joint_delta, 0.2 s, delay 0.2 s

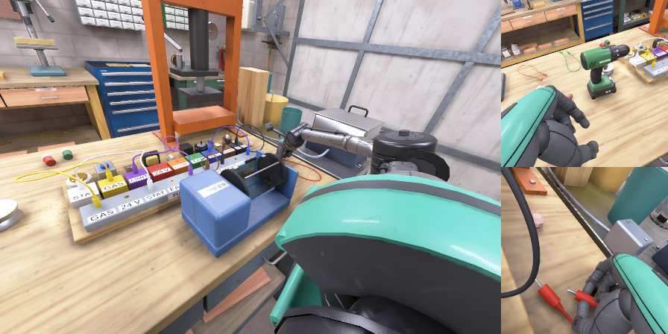R joints 89 97 -100 69 74 -38 55, 391 -777 -5, 22 5 -98, 39 -92 4, 1, tips 18 34 105, 18 57 108, 7 43 71, -10 41 63, -21 39 57. L joints 15 100 16 106 129 -71 12, 425 298 280, -16 -45 -88, -95 31 1, 10, tips 15 -29 124, 15 -65 126, 7 -43 74, -10 -40 66, -22 -39 59. Torso joints 246. Base. Head -56 29. Camera 104 -74 420, 43 -73 -53, -83 -56 10

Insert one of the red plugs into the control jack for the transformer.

R509511526513491469489499t500504499i501495498m500500495r500500495l500501497 L502498499500498498500501t500500500i500501500m500500500r500500499l501500499 B500500500
